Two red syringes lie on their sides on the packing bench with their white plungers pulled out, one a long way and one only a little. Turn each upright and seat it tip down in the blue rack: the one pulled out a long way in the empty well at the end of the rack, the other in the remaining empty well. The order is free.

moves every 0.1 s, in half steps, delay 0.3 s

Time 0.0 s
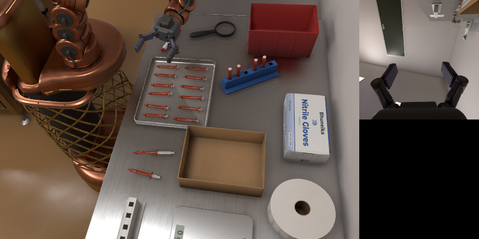C556 R461679433459507409591508459096e455636522

hold
R508502500501500498500
R518504501501498496500
R532510503506494487500
R545514504514490471495
R553518504522486456500
R555518503527484445484
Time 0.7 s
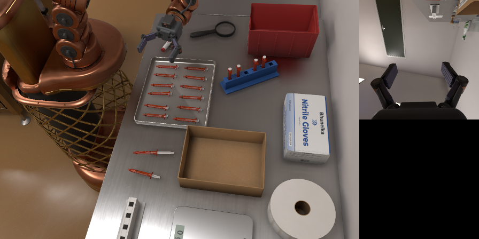C556 R464680433460509409592506460096e456636522

R557520505533484441500
R556520507537486440473
R556520507539490440500
R556522507541494441476
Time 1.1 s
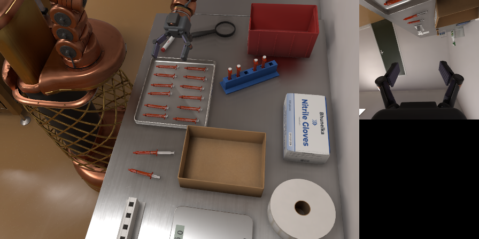C556 R474684434475534409593481468085e452628519

R556524507545496442500
R556524509548498445491
R554526509552500448500
R554530509553502450500
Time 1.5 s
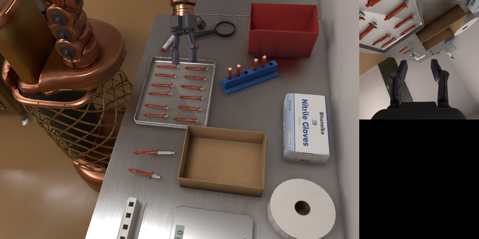C556 R486689435500563423581454463050e444616511

R550532507556506453500
R545534508560506456500
R542538507561506461500
R539542509562506463500e471524357
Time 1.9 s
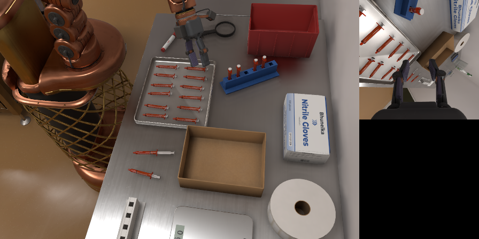C556 R498694437526582449560445442046e438608493

R533546507565508468500e473542356
R528546505566508472500e469560350
R519544505560506477500e464574358
R511538505552504483500
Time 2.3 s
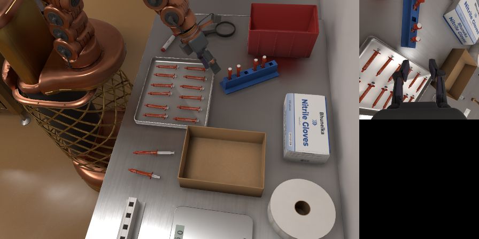C556 R507702439547587484543462418046e433608465

R505530504541502488500
R501522502527502493500
R499510502514500495500
hold
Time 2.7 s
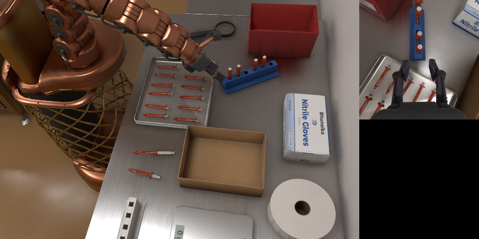C556 R510711440558580516536492407046e427622438

hold
hold
hold
R502508499
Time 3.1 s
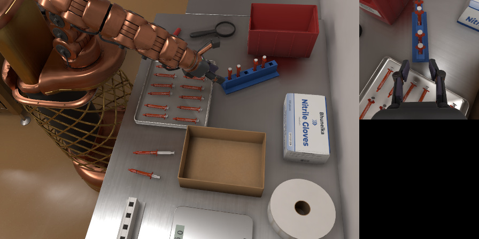C556 R510713440560577523536500407046e424629430

R506518500
R518532503
R527540507500502500500
R532540511
R528530510
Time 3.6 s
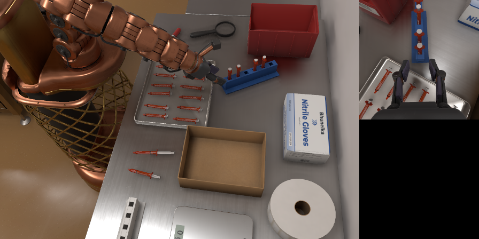C556 R511716440560576523536500407046e425630430

R523520508
R513514506
R507508504500500500500
hold
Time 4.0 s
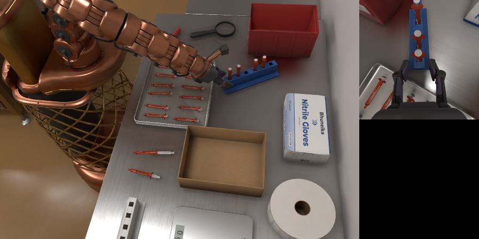C556 R518723442560577523535500406046e432636430

hold
R498500499500500500473
hold
R500500500
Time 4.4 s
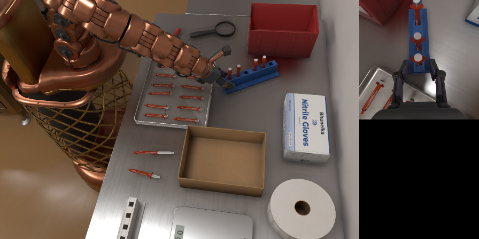C556 R519724442560577523535500406046e434638430

hold
hold
hold
hold
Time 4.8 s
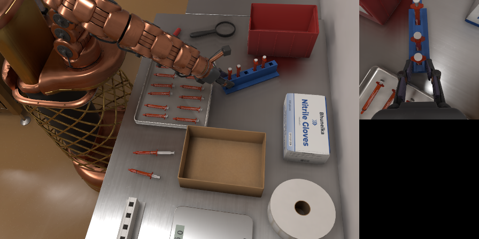C556 R519724442560577523535500406027e434638430

R500500500500500500494
hold
hold
hold
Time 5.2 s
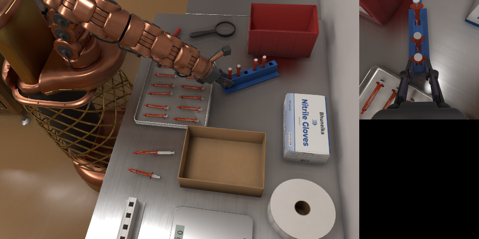C556 R519724442560577523535500406023e434638430

hold
R498500499500498500500
R499500498500496500500
R498500491500492500500
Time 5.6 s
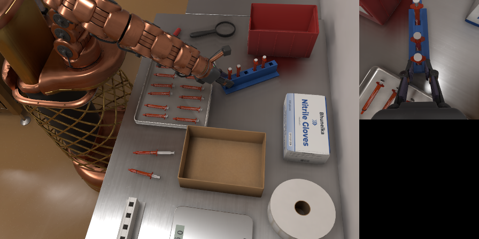C556 R519724442560577523535500406023e434638430

R497498487500490500500
R496498484500486500500
R497498481500482500500
R496500476501478498500
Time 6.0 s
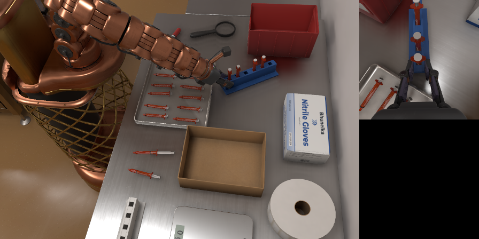C556 R519724441559577525539500408023e434639429

R495500474499478498500
R496500476498480499500
R500500479498482499500
R499500487498486499500
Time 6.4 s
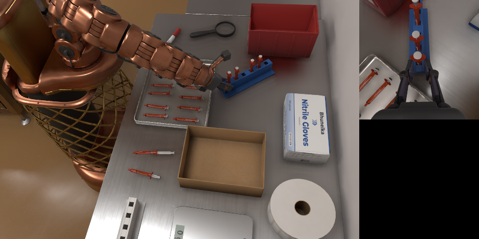C556 R518724437555576534552501415023e434642425

R499500489498488499500e516494496
R500500492498492499500
R502502494500496500500
hold
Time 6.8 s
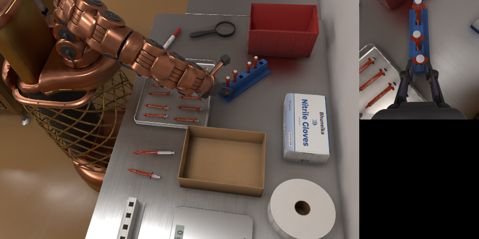C556 R517724433550576541563500422023e436645423

R500500500498500499514
hold
hold
hold
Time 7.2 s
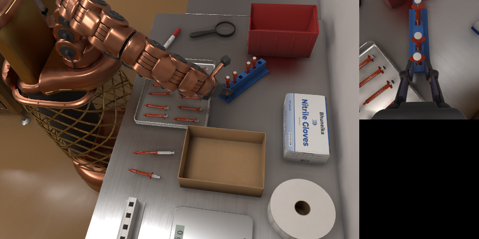C556 R517724432549576542565500424023e438645423

hold
hold
hold
hold
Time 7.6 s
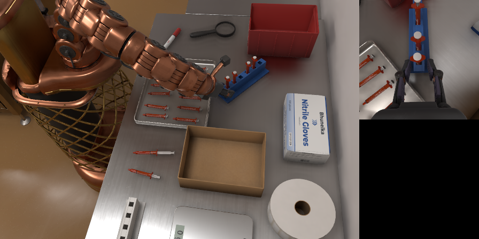C556 R517724432549577541565500424038e438644423

hold
hold
hold
R493494494
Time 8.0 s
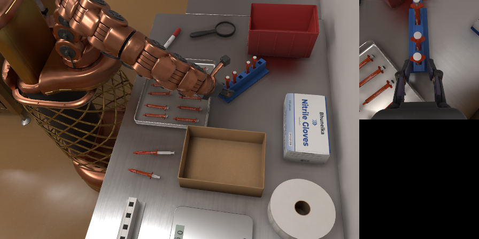C556 R517724432549577541565500424038e438644423

R485484486501500502500
R470468473500502506500
R456454463500504515500
R441438451499508527500
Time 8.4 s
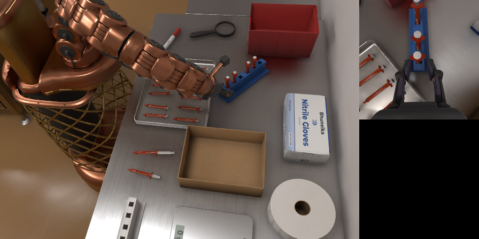C556 R516723431549577541565500424038e437644423

R435426443498512537497
R433418442497516543500
R432418444496518546496
R429420441494518546500
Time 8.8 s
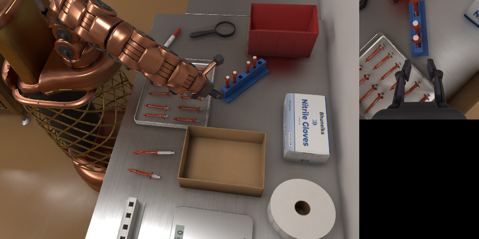C556 R506713422540583539561508421037e433636422

R428426439492518545500
R421440433492520545500
R420454430490520545500
R426476436487516538500
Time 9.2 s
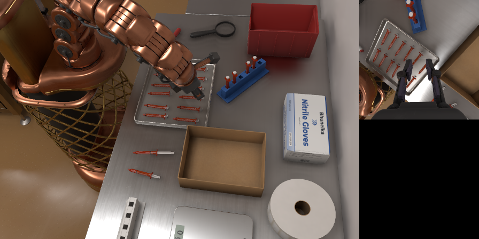C556 R491695410518593531545521413032e434622425

R438496446489514532497
R443508451490512528497
R438526446486514529500e512510480
R429552441482518536500e515520477
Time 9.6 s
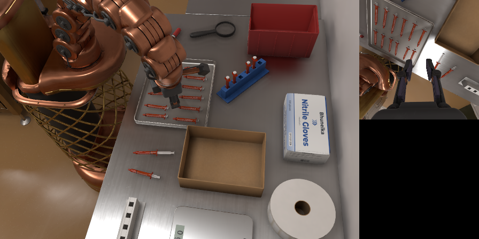C556 R475687396495597523526523406032e439618425

R434578445479520538500
R451596458477518537500
R468592473477516531500
R482582483480514526500
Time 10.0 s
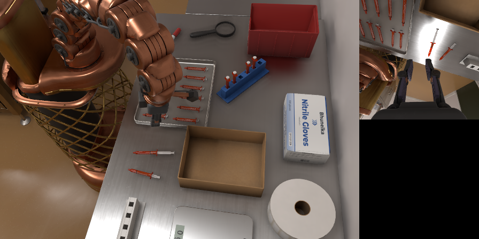C556 R461695385475596514510517402029e442621421

R491558493485510519500
R499540498489506511500
R500520500
R500506500498500501500
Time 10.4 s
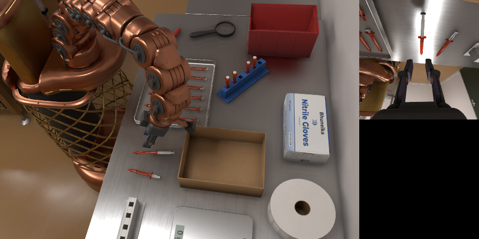C556 R455713379456590505496504400029e449632418

hold
R499500502
hold
R500502500
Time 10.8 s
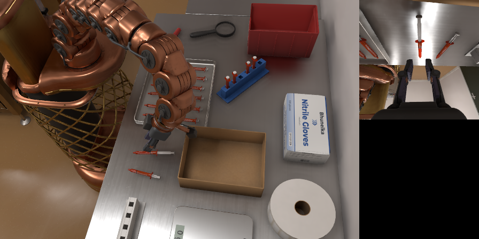C556 R455717379453588503495500400029e452635418

R501510498
R501520496499500502500
R501534496
R503544497501502504500
R502540499
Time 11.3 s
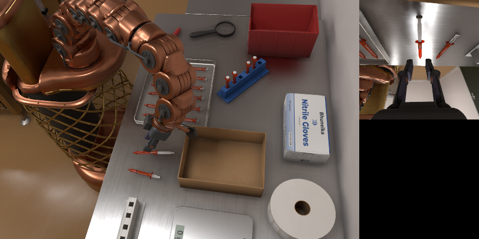C556 R455718379453588503495500400029e452636418

R502532499499500502500
R498524499
R501516498
R500506500
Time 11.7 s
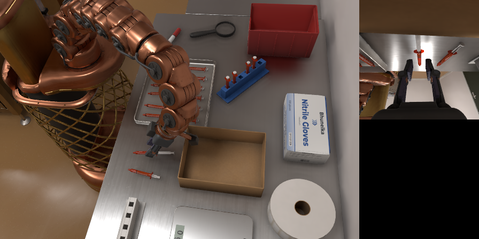C556 R456725378451587503494500400029e455642416

R500502500500500500478
hold
hold
hold
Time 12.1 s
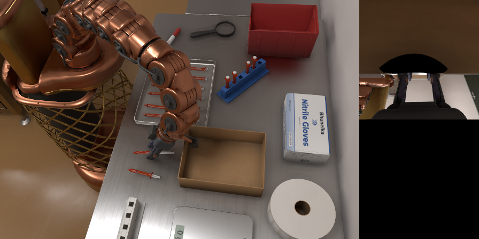C556 R456729378450587503494500400029e456644416

hold
hold
hold
R500500500500500500497
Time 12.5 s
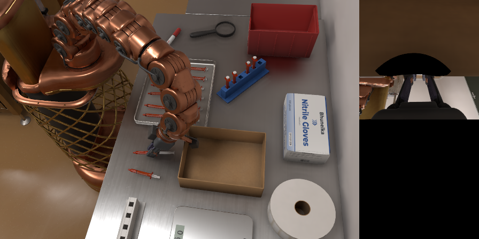C556 R455729378450587503494500400010e456644416

hold
hold
hold
hold
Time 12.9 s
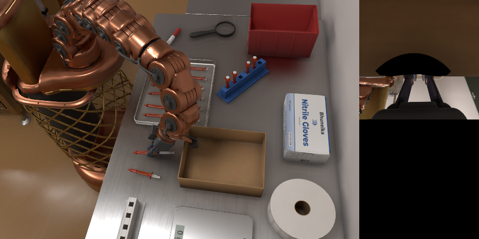C556 R456729378450587503494500400009e456644416

R501488502497500495500
R503472505496502491500
R510448515493506479500
R521432529491508471500
R536426551489510464500
R549432563488512459500e441406565
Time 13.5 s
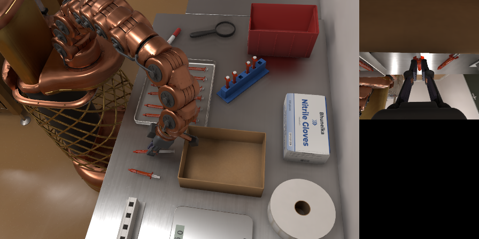C556 R456728378452588502494499400009e454641417

R557440580487512457500e442414575
R561450587487514457500e440428581
R573456597488514453500e446440585
R573464597488514453500
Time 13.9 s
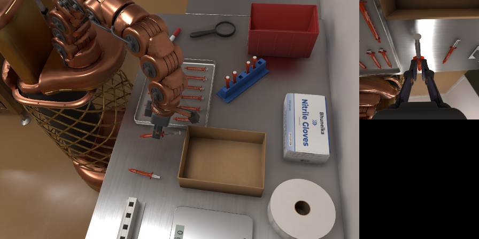C556 R462715386472596498487494401009e442622427

R575470597486512453500
R577478598486512453500
R577482596486512453500
R580484595489512451500
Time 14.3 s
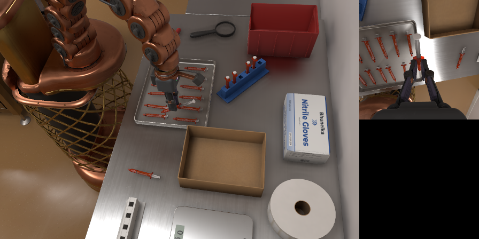C556 R477704407507599486473489404009e431609445

R582488593489512451500
R584492594486512453500
R587496592484512452500
R588498586486512453500
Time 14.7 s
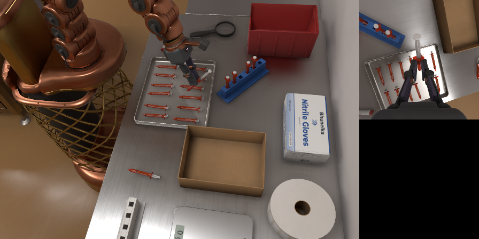C556 R493700427537589474461489409009e429606467

R588502578486510459500
R592502573489508464500
R596506566491506473500
R601514557495502482500
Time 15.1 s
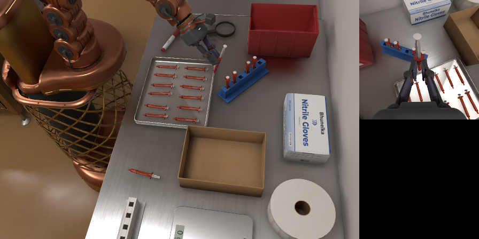C556 R511699446560569460450495414009e436614495

R595520541496500491500
R582522518
R560520502501498498500
R538512492
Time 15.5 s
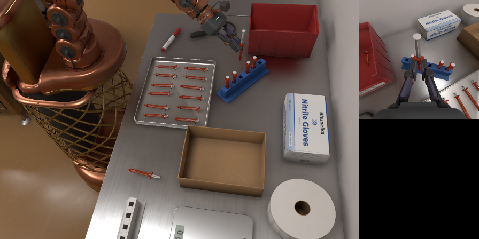C556 R531700459570554453444499417009e447631518

R521506493
hold
R502504501
hold
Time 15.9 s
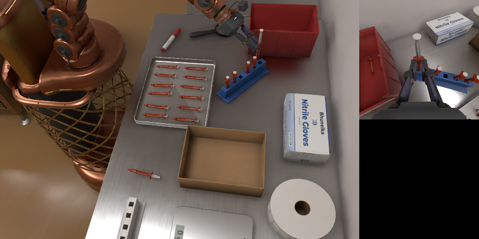C556 R544703461571552452444500417009e455641519

hold
R500502500
R501504498
R499506496
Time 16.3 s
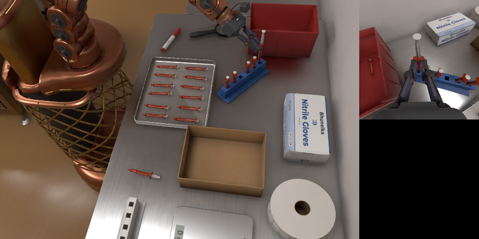C556 R545703461571552453445500417009e456641518

R499508496
R499508498500502500500
R501510498
R501510498
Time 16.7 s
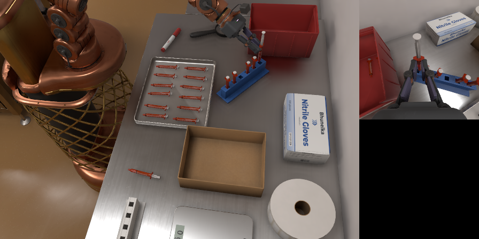C556 R545704460571552453445500417009e456641518

R501512498
R498512499
R498512499
R500498500
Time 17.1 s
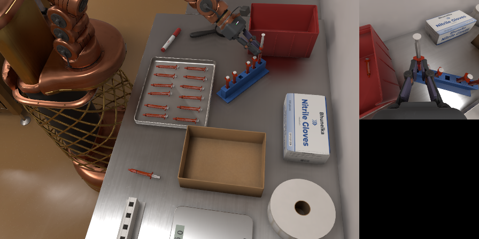C556 R545707460571552452444500417009e457643518

hold
hold
hold
hold
